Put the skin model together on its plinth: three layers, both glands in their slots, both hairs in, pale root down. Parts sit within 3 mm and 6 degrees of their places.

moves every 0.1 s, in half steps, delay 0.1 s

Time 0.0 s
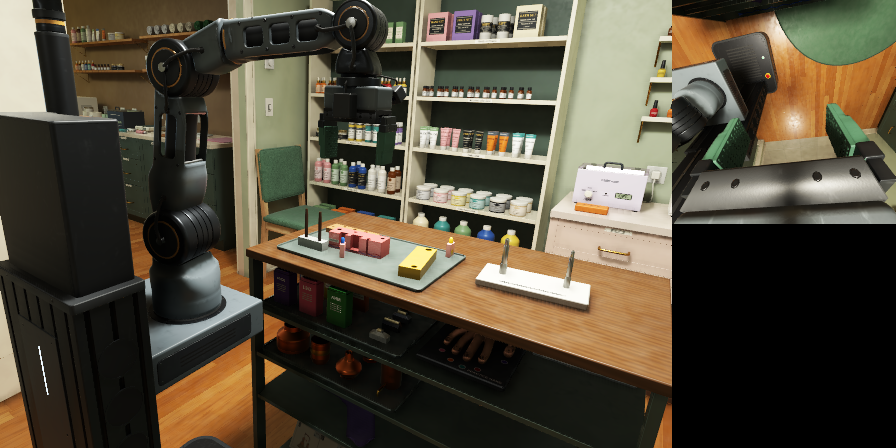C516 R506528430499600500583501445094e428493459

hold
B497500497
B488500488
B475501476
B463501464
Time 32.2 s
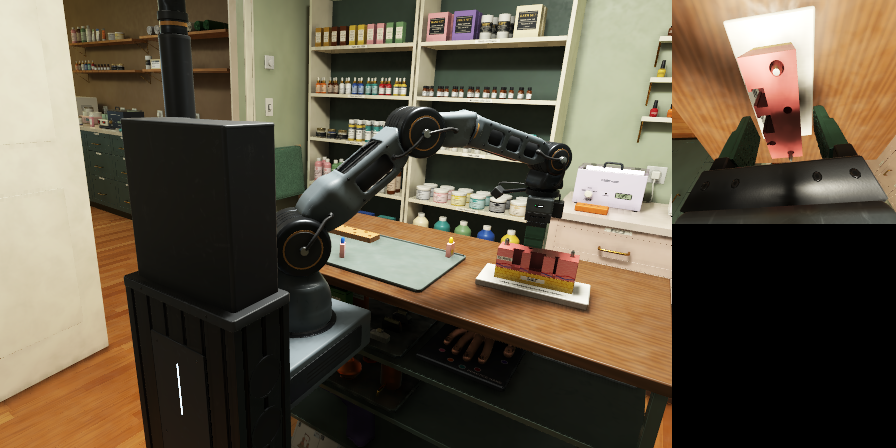C516 R612581499500600500543500590058e539518468

R436496589498464501474
R435504592498462501500
R437506591500460500490
R436508589501460502500
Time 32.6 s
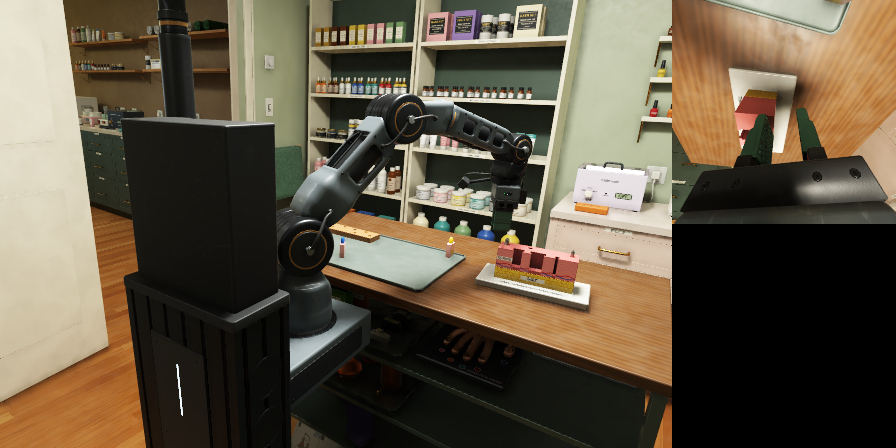C516 R597580518500600499516501599030e530513475

R438510585501460502500
R441518580501464502500
R443526579500470500500
R457538562500478500500
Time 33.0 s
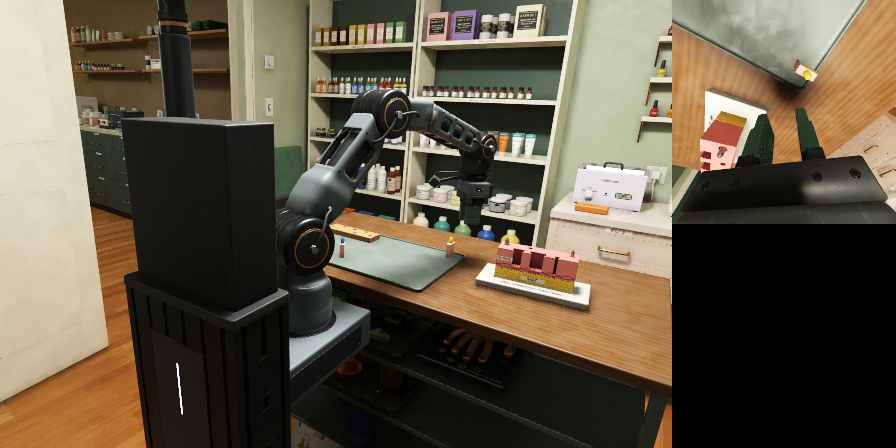C516 R584583535500600499490501599030e525512481

R474544541501484502500
R489538519
R498526507
R503514500500500500500
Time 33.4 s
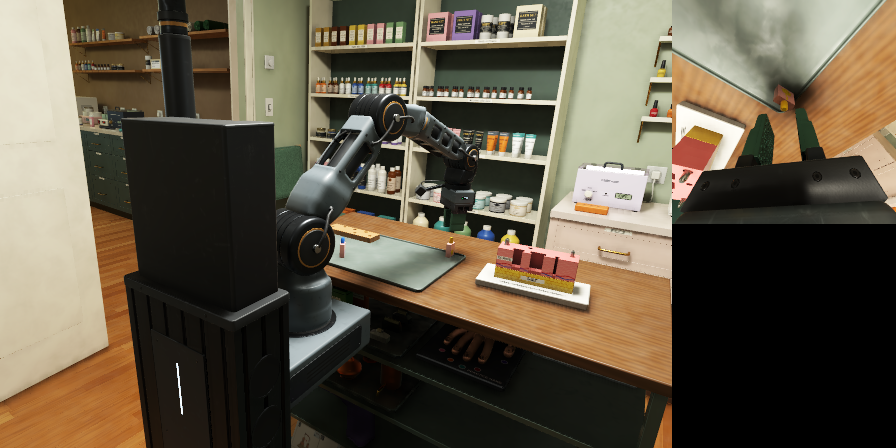C516 R580590541500600500483500599030e525514484

R504510499
hold
R503506500
hold
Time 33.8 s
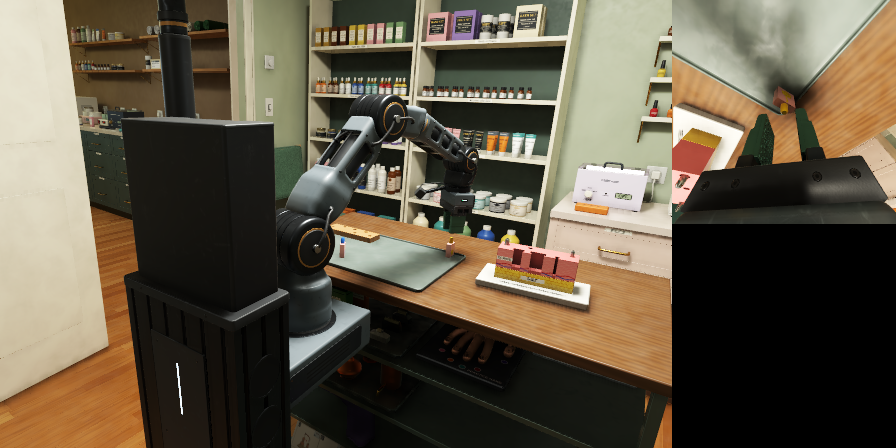C516 R580591541500600500483500599030e525514485

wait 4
R502504499
hold
hold
hold
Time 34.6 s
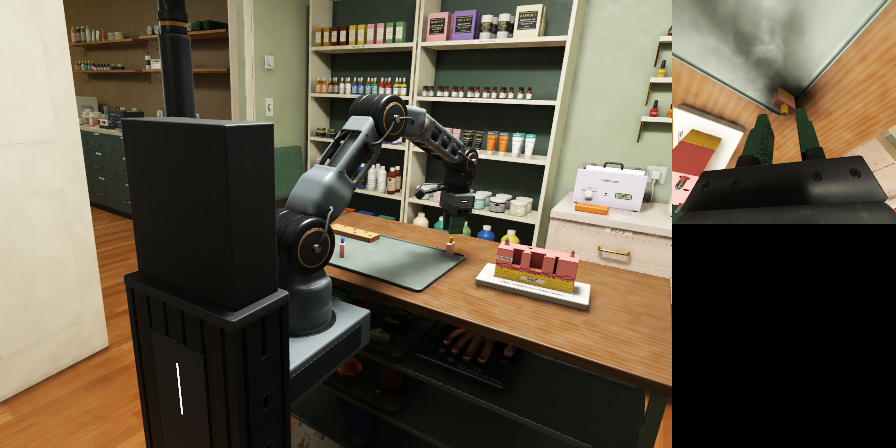C516 R579592541500600500483500599030e525514484

R502514499
R500528500
R500536500
R503534500
R503526500
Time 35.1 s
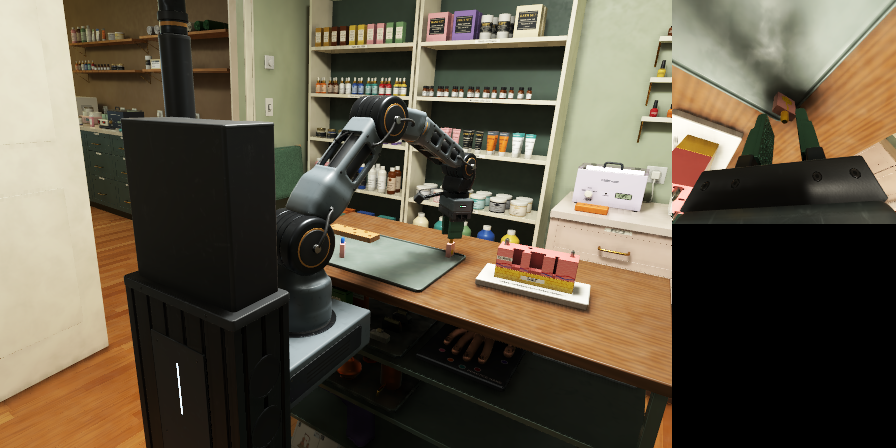C516 R579597541500600500483500599030e526515486

R503518500
hold
hold
R503504500500500500470
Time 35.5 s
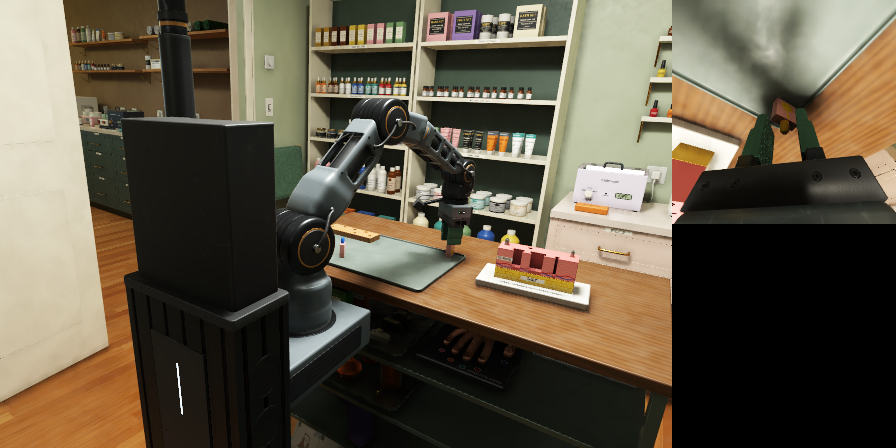C516 R579599541500600500483500599030e526516486

hold
hold
hold
hold
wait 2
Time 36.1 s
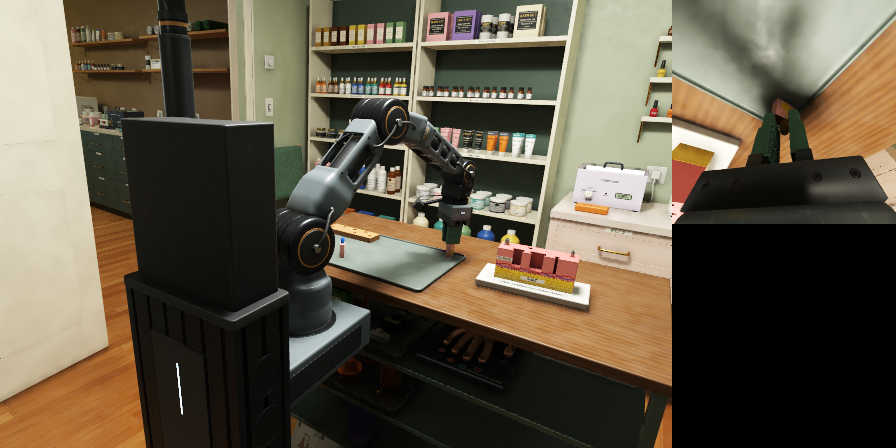C516 R579599541500600500483500599010e526516486

hold
hold
hold
R506478495500506500500
R513454487500514500500
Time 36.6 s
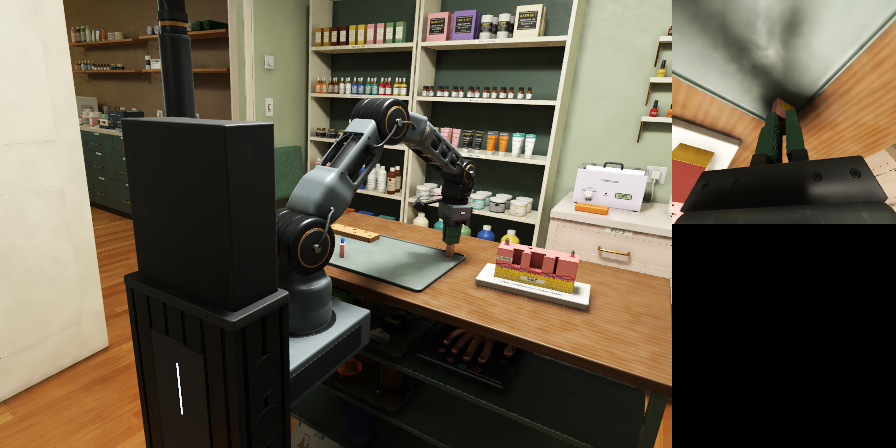C516 R579598540500600500484500599009e526515485

R522440470500524500500
R534446455498534501500
R544446440500546500500
R551448429500556500500
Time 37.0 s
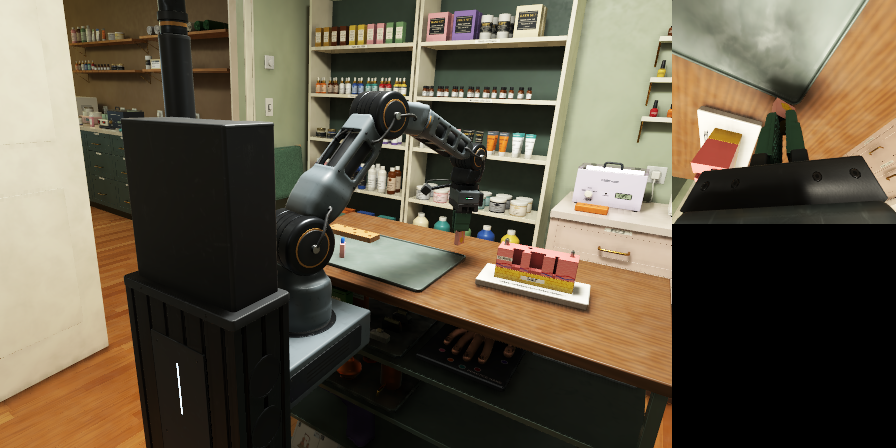C516 R585585532500600500509500600009e525512480

R556450422500566500500
R559454420500572503500
R561456419498574501500
R559456420500574500500
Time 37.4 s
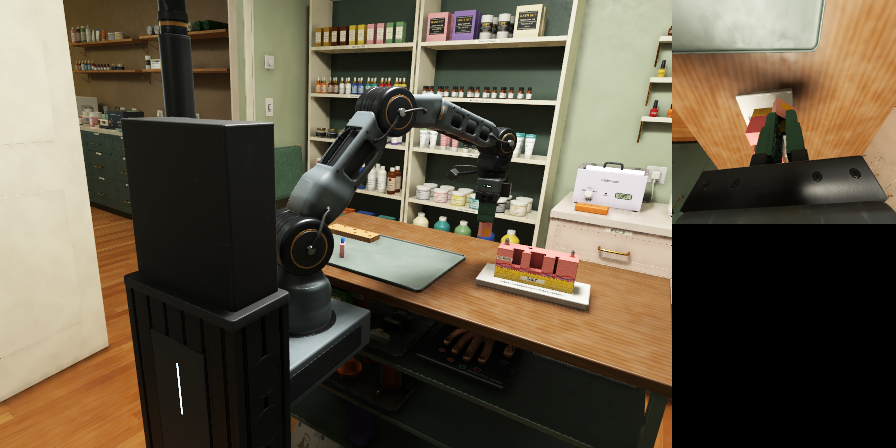C516 R597574515500600500556500583009e529511472

R561458419500572500500
R561464419498568501500
R562476417498560501500
R559490423499552498500
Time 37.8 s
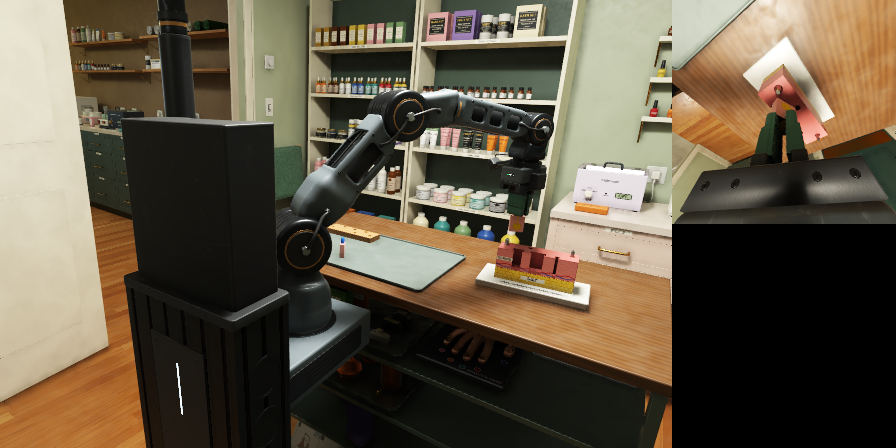C516 R609566497499600500589501545009e535513466

R545516441499538498500
R531538465500526500500
R517538486500514500500
R509524498
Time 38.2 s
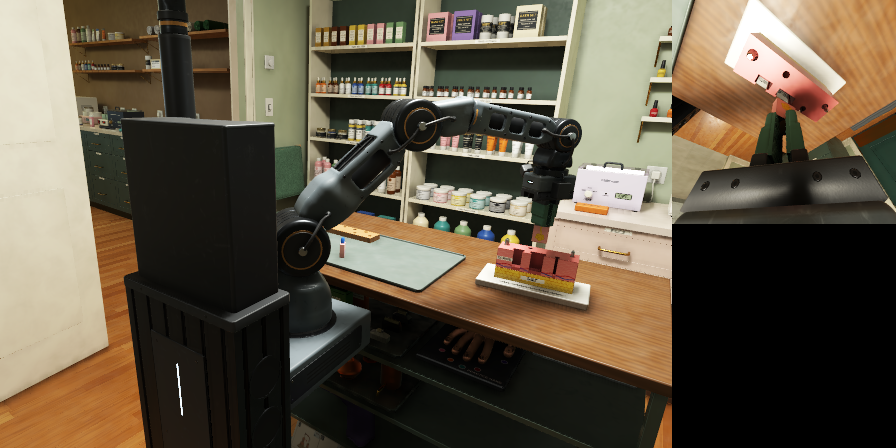C516 R615571488500600500597500525009e539516463

R504512505
R505510506
R505508506
hold
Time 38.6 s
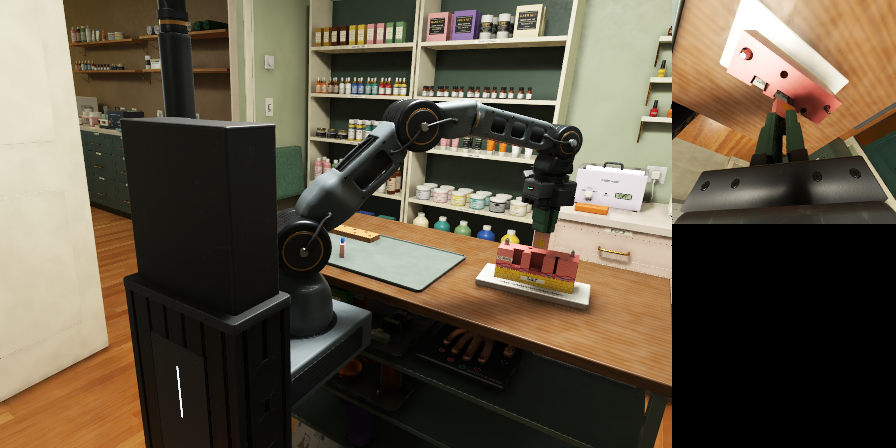C516 R615573488500600500597500525009e539516464

R504504505
hold
hold
hold
R505508506498502501500
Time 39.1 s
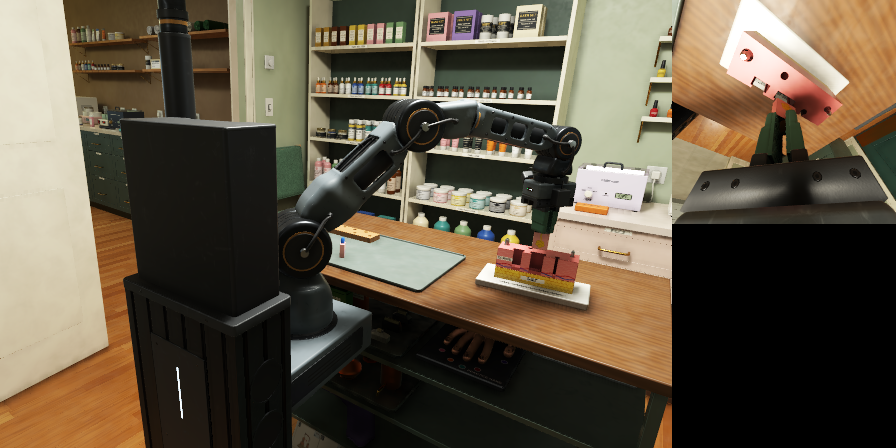C516 R615573488500600500597500525009e538516464

R506514508
R507516505
R505514503
R506512501
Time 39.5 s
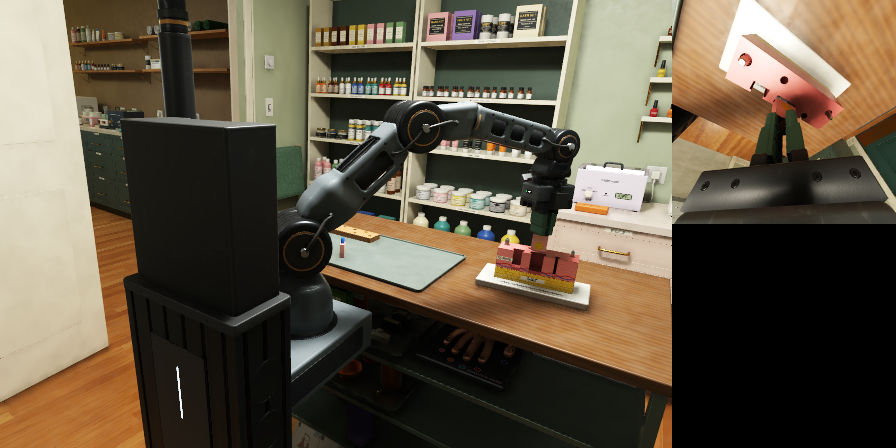C516 R615576489500600499597501524009e539517465

R506514501
R507516499
R507520499
R507522499
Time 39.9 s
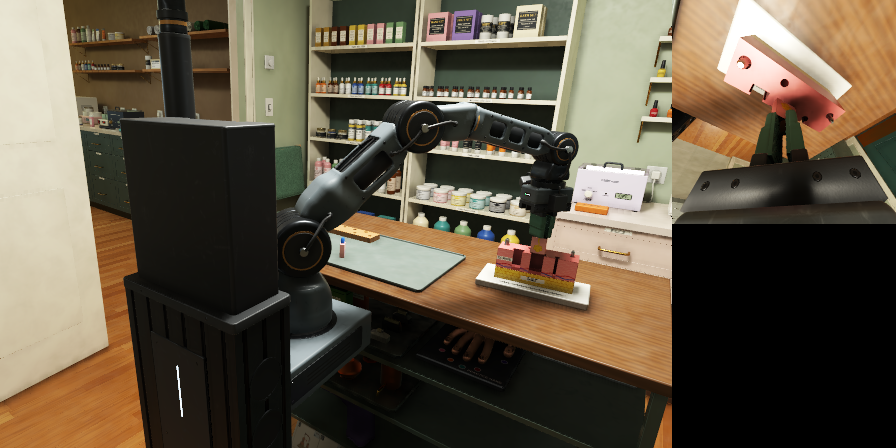C516 R615577489500600499597500524009e539517464

hold
hold
hold
R504504505
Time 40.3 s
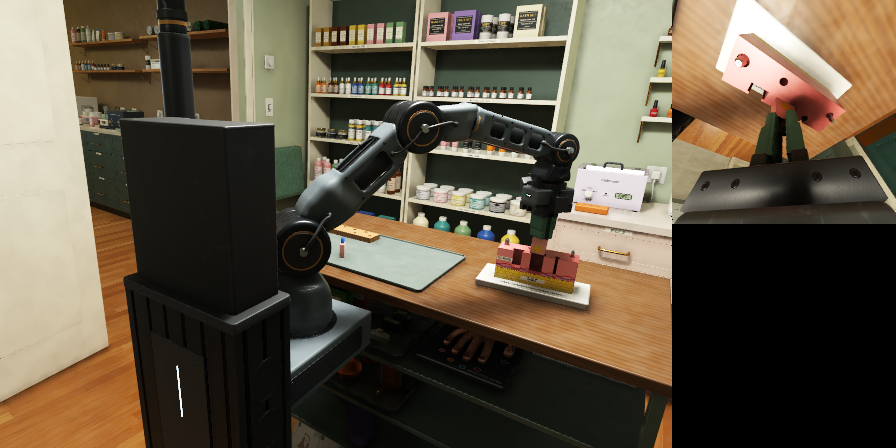C516 R615577489500600499597500524009e539517464

R504490505
R504482505
R505480503
hold
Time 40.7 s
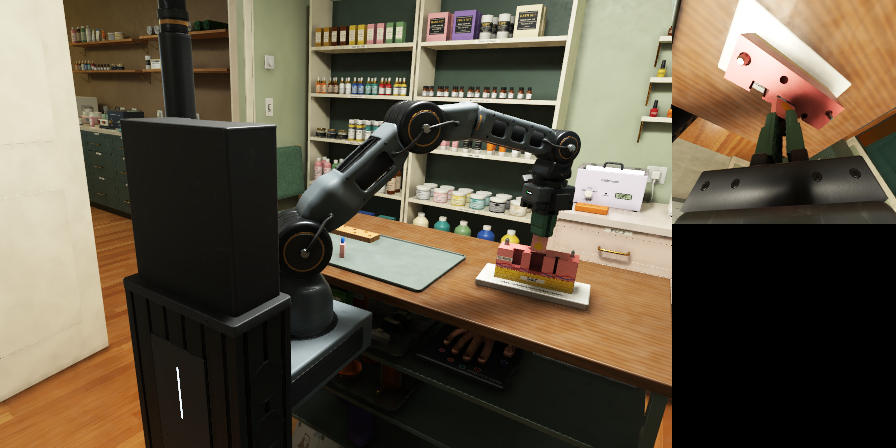C516 R615574489500600499597501524009e539517465

R505500503500500500500
hold
hold
hold
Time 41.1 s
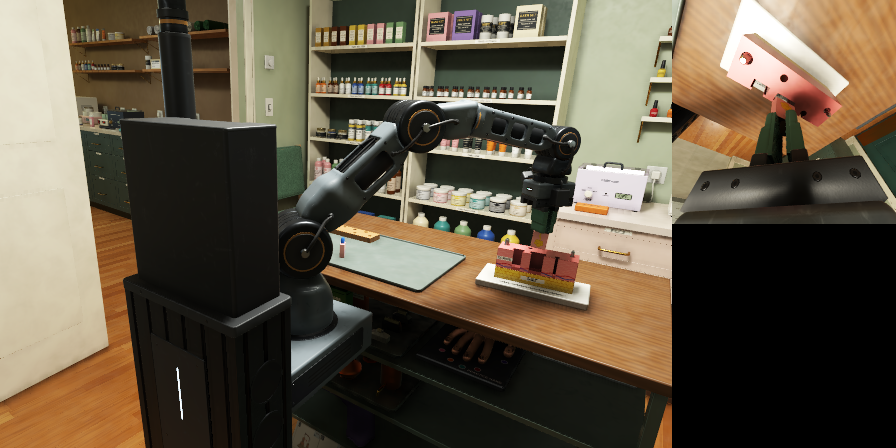C516 R615573489500600499597500524009e539516465

hold
hold
hold
R507502499
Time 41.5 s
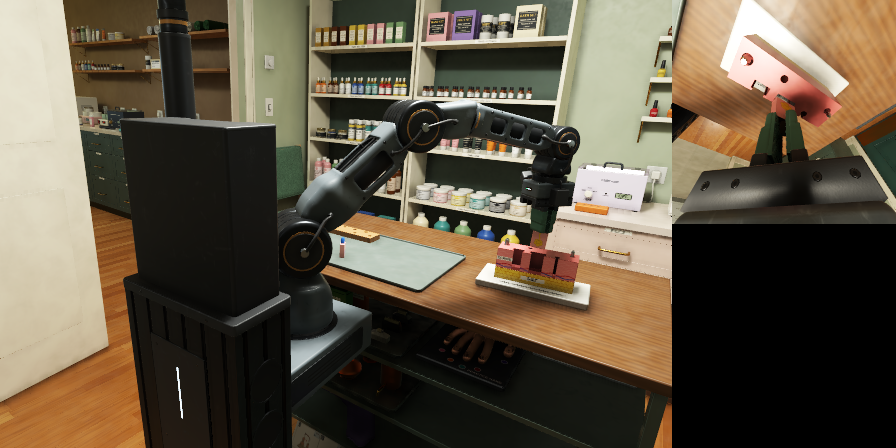C516 R615573489500600499597500524009e539516465

hold
R507508499493498498500
R506516498489498496500
R506518498490498497500
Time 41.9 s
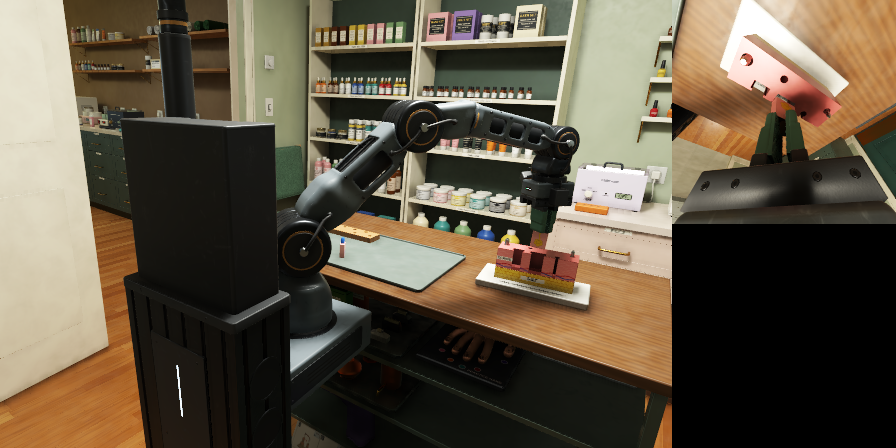C516 R615574489501600496597500525009e539516465

R508514497
R509514498
R508514497
R508516497
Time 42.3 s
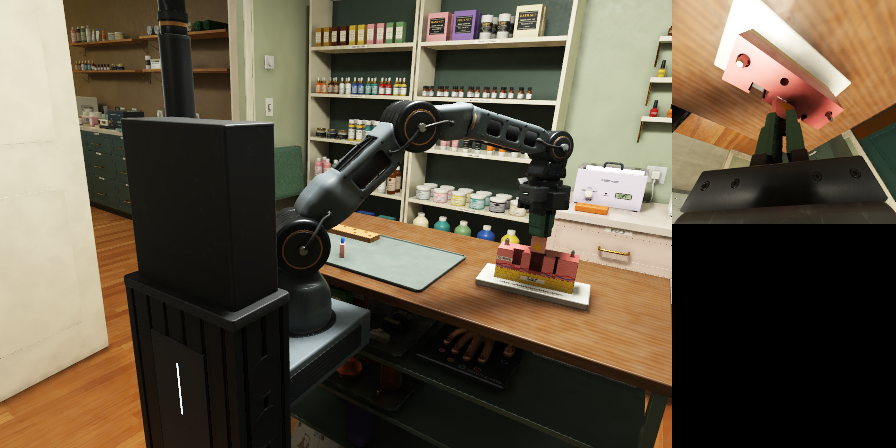C516 R615577489502600493597500526009e539517465

R507520499
R506514501
R504506502
hold
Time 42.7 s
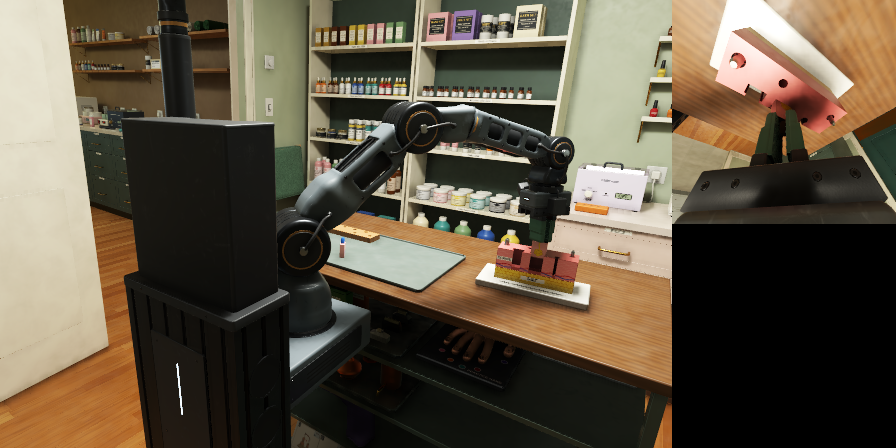C516 R615579488502600493597500526009e539517465

hold
R506514501
R506526501
R506532501
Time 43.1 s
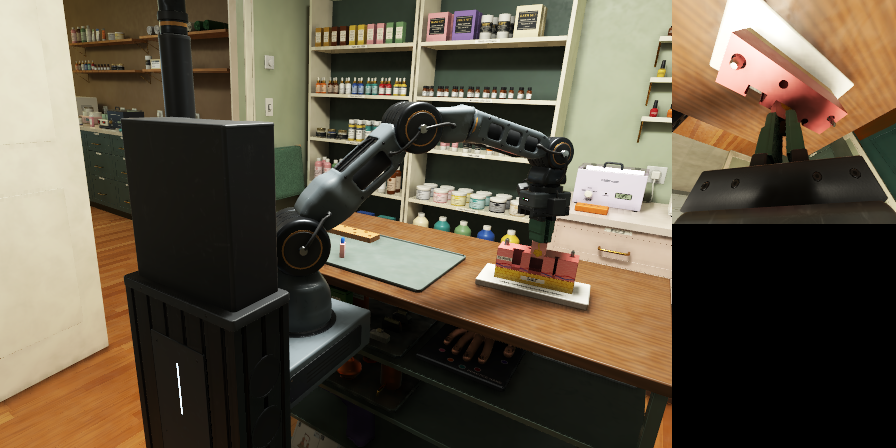C516 R615581489502600493597500526009e540518465

R504530502
R504524502
R506516501
R506510501
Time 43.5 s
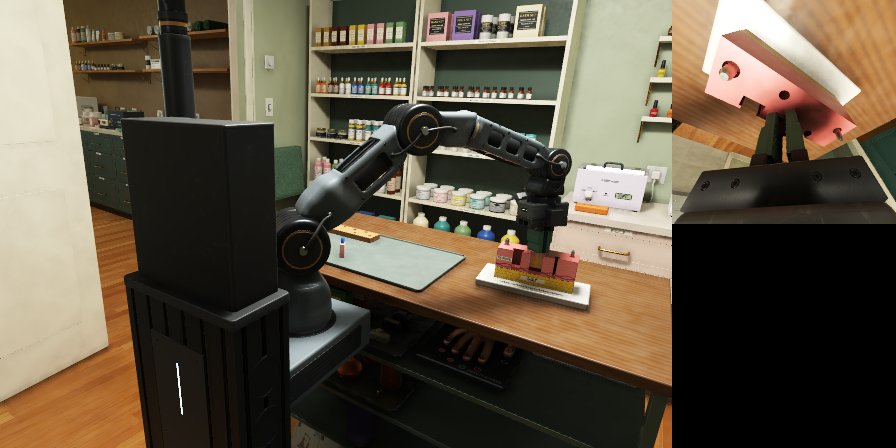C516 R615586489502600493597500526009e540519465

hold
hold
R506504501500500500518
hold
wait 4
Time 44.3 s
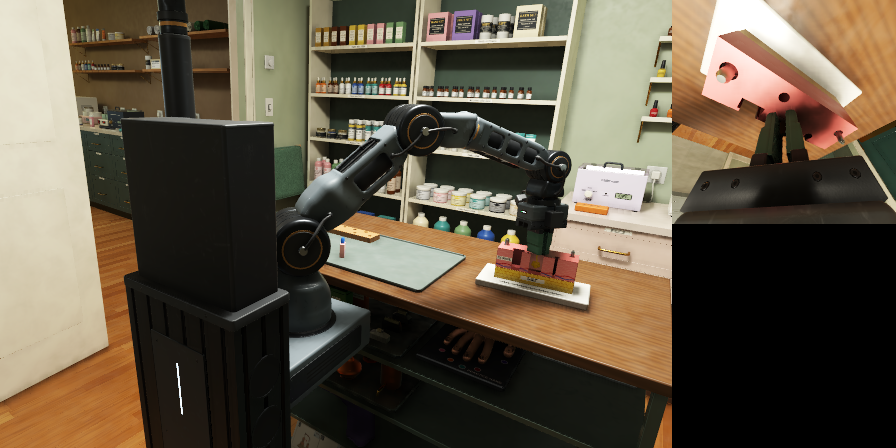C516 R615587489502600493597500526009e540519465

hold
hold
hold
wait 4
R494476505
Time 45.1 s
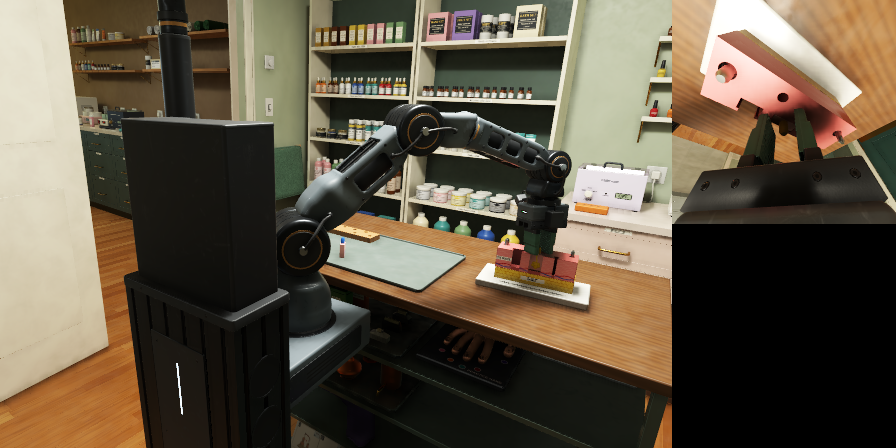C516 R615587489502600493597500526027e540519465

R480452511
R450456524
R425484534501502502500
R409500539501504502500
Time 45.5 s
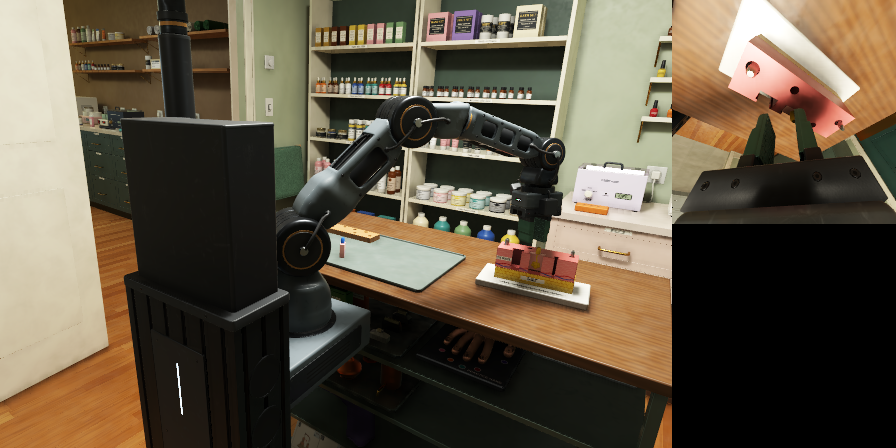C516 R610579491502600493597500526027e535513465

R404506540501504502500
R406508542501504502500
R407510541503504500503
R406508539504504502500
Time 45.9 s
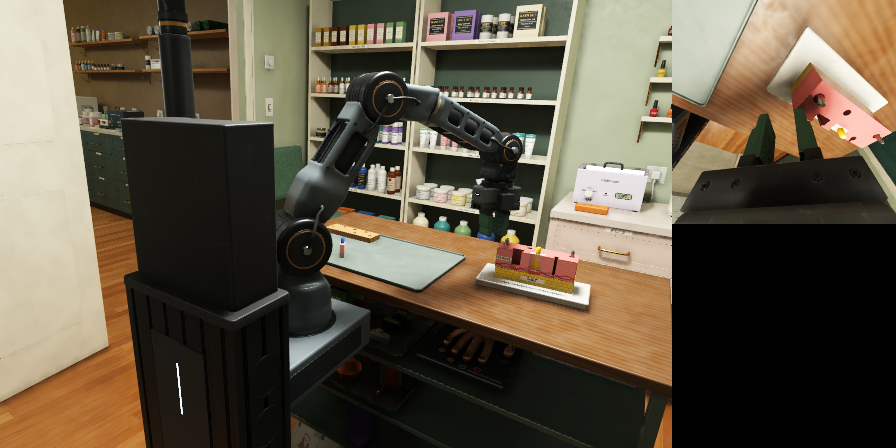C516 R586580500502600494597499523027e517502465

R403508539
R404508540502504503500
R404510540
R404508540502504503500
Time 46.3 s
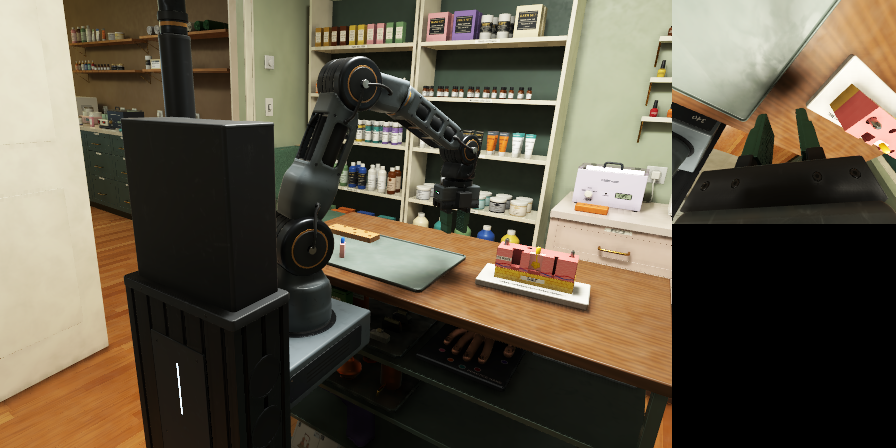C516 R565581509501600496598499520030e504497463

R404508540502504503500
R404508540502506503500
R403510542
R403508542503504500500
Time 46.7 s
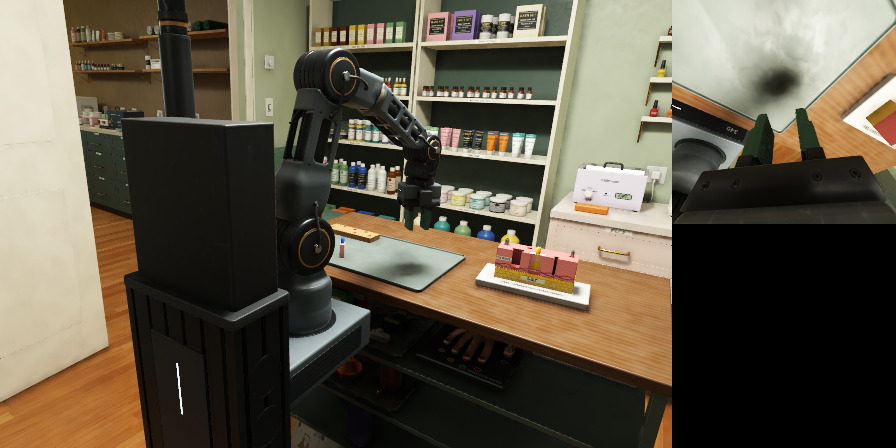C516 R544583517501600497599500517030e495494461

R404508540504504502500
R404508540
R404508540502504503500
R407510538
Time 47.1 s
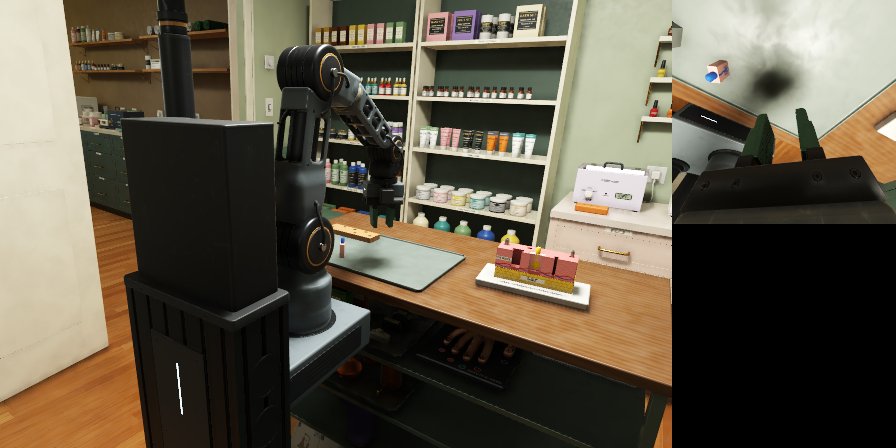C516 R523584525501600499599500514030e489493458

R413514536
R432522531
R452528523502502503500
R476526511
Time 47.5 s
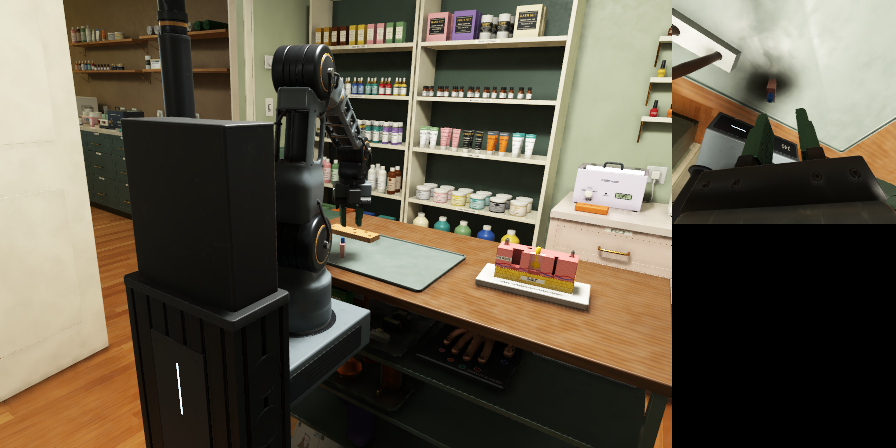C516 R506587532501600499599500513030e488494460

R494518505
R503512500
R506510501
R504508499
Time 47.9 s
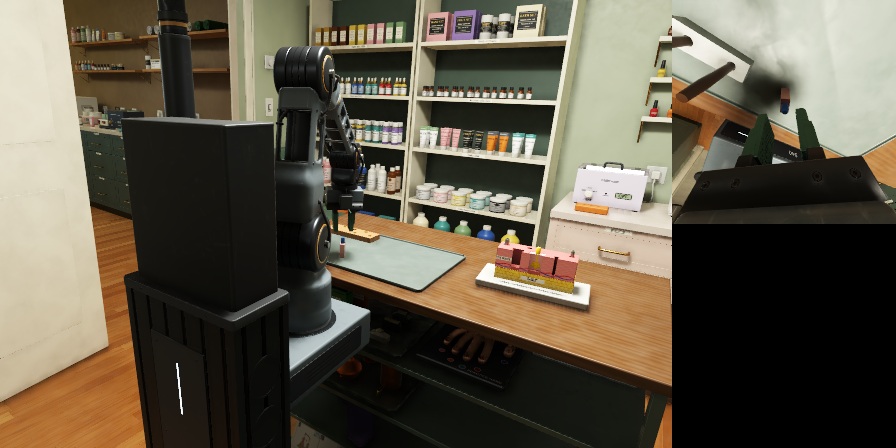C516 R503591533500600500599500512030e488494462

R504506499
hold
hold
R506516501
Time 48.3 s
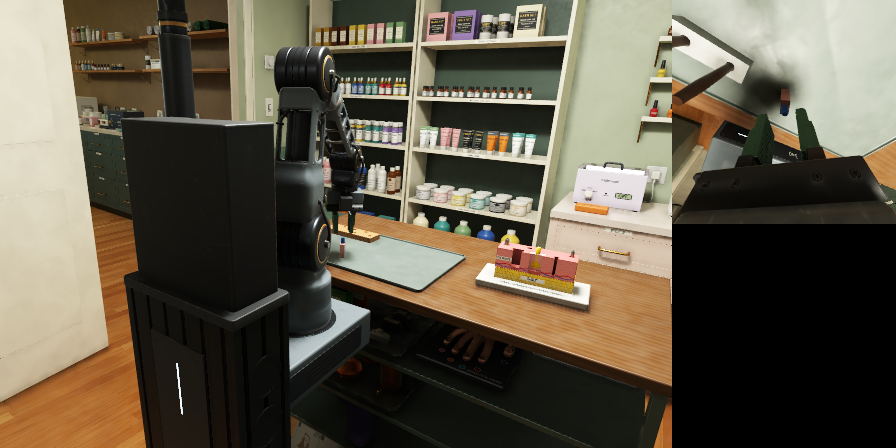C516 R503591533500600500599500512030e488494462

R506530501498502501500
R504536499
R504532499
R504524499
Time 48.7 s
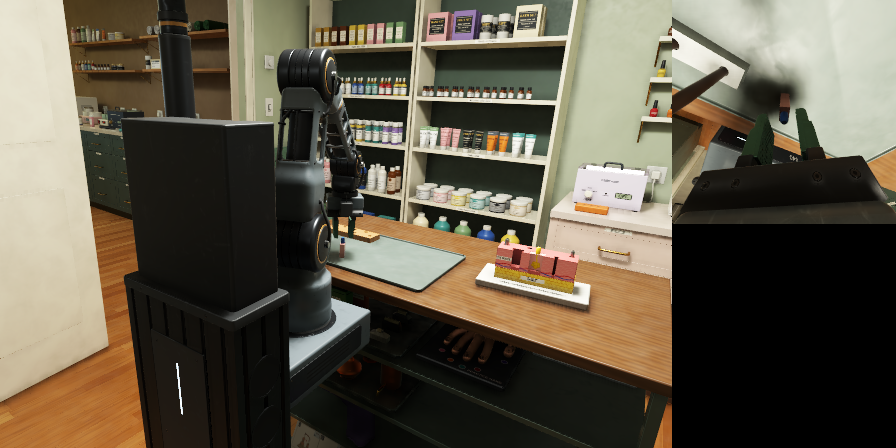C516 R503597533499600499599501511030e490495466

R504518499
hold
hold
R503502500500500500470
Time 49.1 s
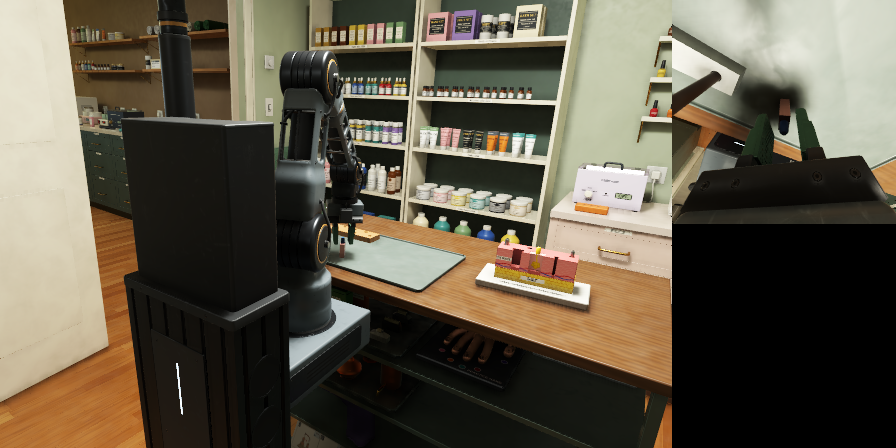C516 R504599533499600499599501511030e490495467

hold
hold
hold
hold
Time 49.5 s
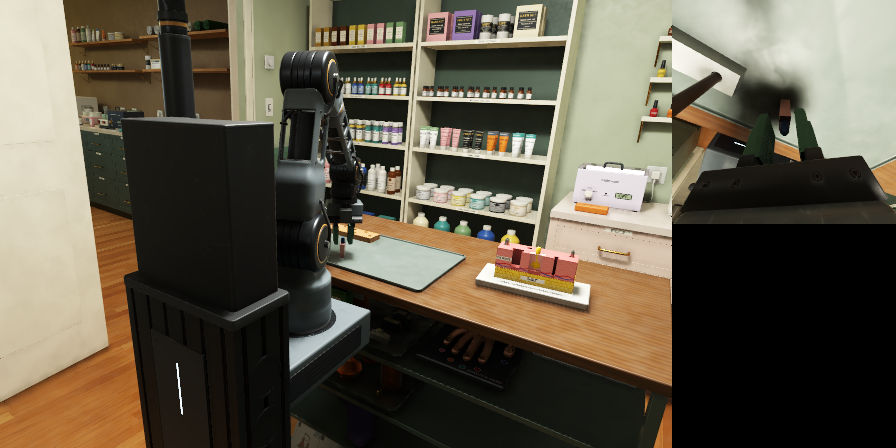C516 R503599533499600499599501511019e490495467

hold
hold
hold
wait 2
R516482495500496500500
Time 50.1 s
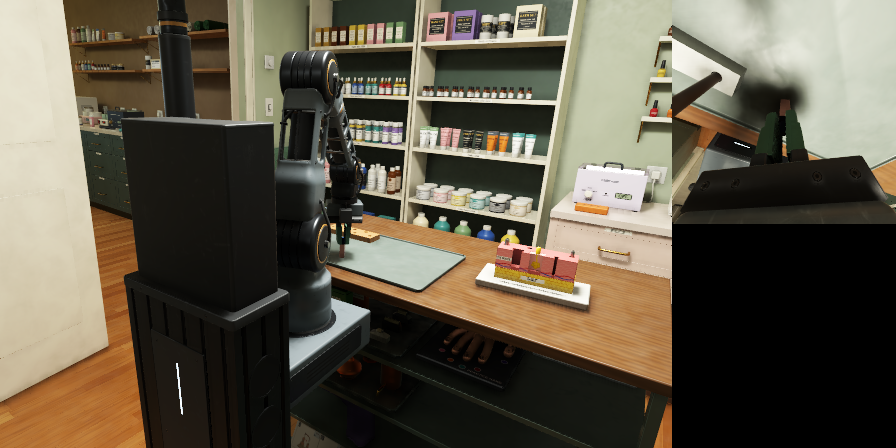C516 R503599533499600499599501511009e490495467

R530462489500492500500
R553458480500488500500
R573468473500484500500
R589476467498478501500
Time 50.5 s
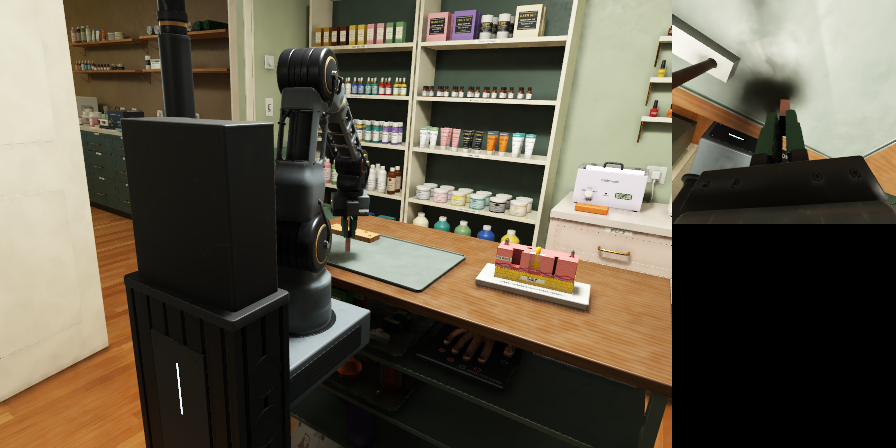C516 R511592530499600500598501518009e490494462

R600476462498472501500
R606478459499468498500
R607478458499464498500
R606478459499462498500
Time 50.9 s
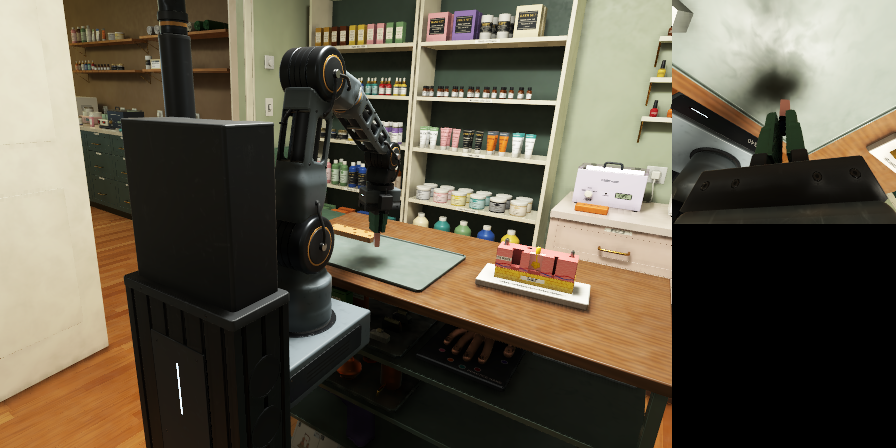C516 R531586522499600500592501538009e493494460

R607478461499460498500
R607478461499460498500
R607478461500460500500
R606478459498460501500
